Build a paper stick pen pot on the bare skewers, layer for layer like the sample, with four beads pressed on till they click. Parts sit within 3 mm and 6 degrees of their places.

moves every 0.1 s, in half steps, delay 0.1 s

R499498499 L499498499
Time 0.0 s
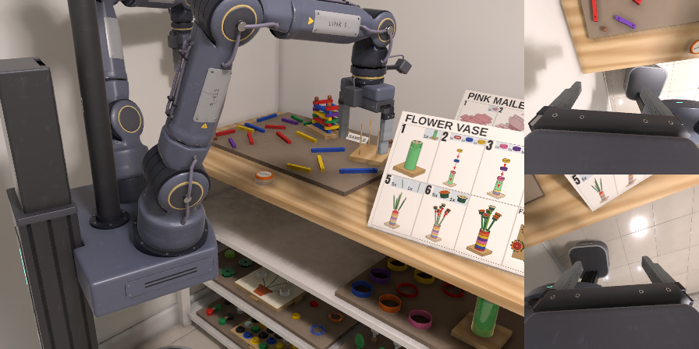C522 R553585495500600500552500415110e487515454 L439582653500600500552500415110e396514588

B500501498
B499503492
R499500499 B499505484
B499508476
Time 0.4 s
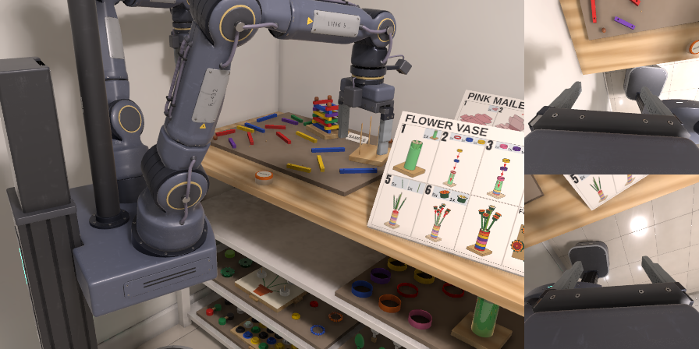C522 R552585494500600500551500414110e486515454 L441581653500600500551500414110e396514588

B498511469
B497514461
B497516453
B497518446
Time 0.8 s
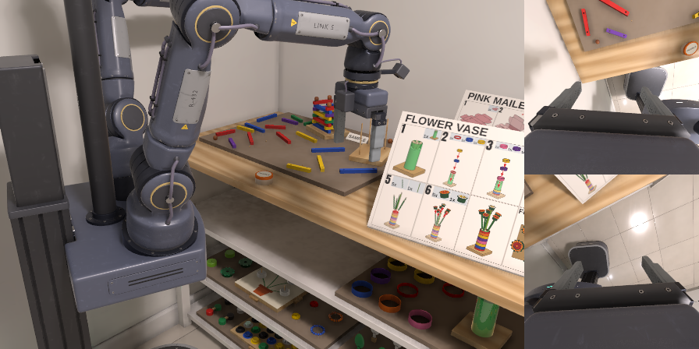C522 R546585483500600500540500409110e475515451 L454581654500600500540500408110e403514595

B497520441
B497523435
B497524430
B497526425
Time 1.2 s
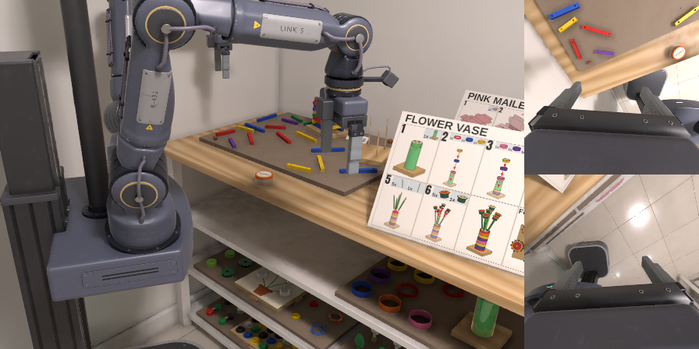C522 R536585469500600500525500403110e463515449 L472581653500600500525500403110e410514602

B496527421
B496529417
B496528417
B496529415
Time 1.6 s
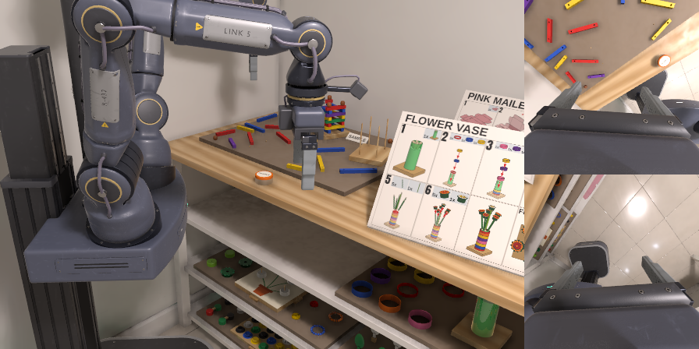C522 R517585453500600500502500400110e442515450 L497581647500600500502500400110e426514611

B496530413
B497531412
B497529415
B496529414
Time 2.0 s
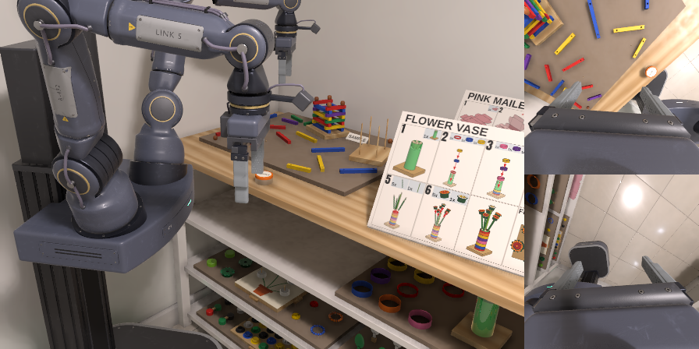C522 R493585441500600500477500403110e420515457 L522581634500600500477500403110e444514617

B496528417
B496527421
B496527424
B497524430
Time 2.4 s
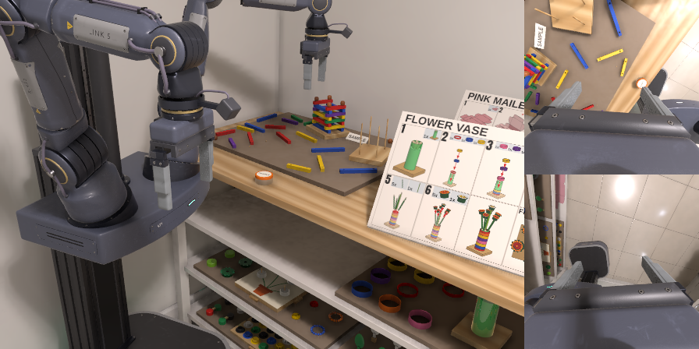C522 R465585435500600500452500412110e397515471 L544581613500600500452500412110e467514617

B497523434
B497521439
B497518446
B498516452
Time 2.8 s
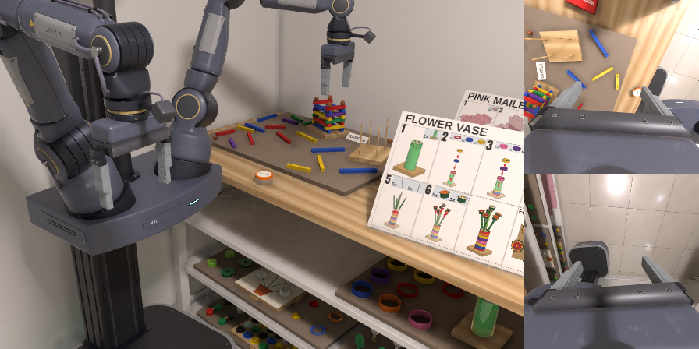C522 R448585435500600500439500421110e388515480 L555582598500600500439500421110e477514615

B498514460
B498511468
B498508475
B499506483
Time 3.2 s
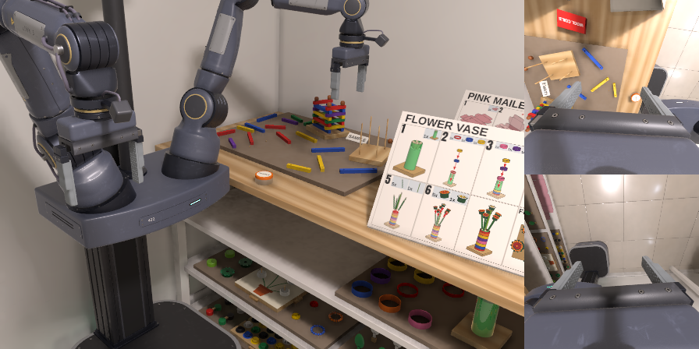C522 R436585436500600500430500429110e380515490 L561582586500600500430500429110e487514611

B499503491
hold
hold
hold
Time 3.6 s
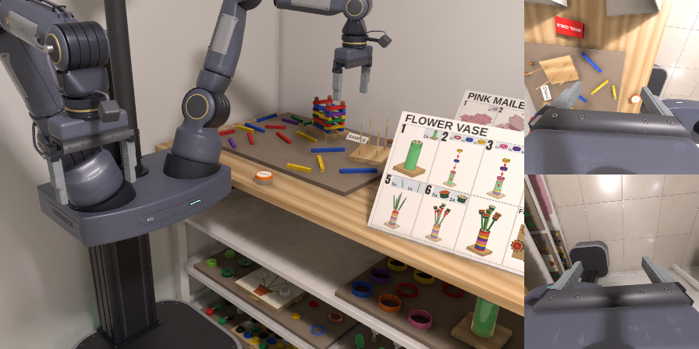C522 R434585437500600500429500430110e379515492 L561581584500600500429500430110e488514611

hold
L506516511500488500460
L513536524500478500460
L517560531500470500460
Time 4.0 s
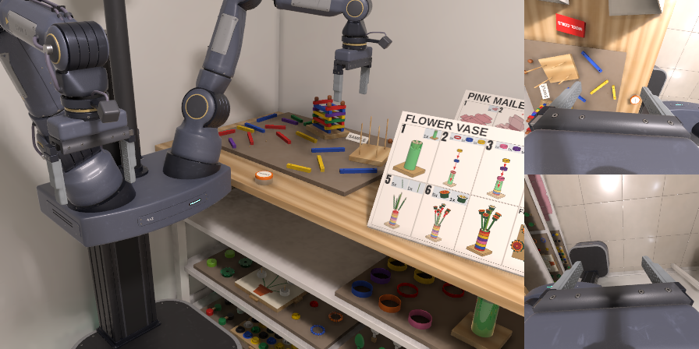C522 R434585437500600500429500430110e379515492 L563585586500600500434500425108e489515611

L517574531499466499460
L517582528499464499460
L516582527500464500460
L514582525500464500464
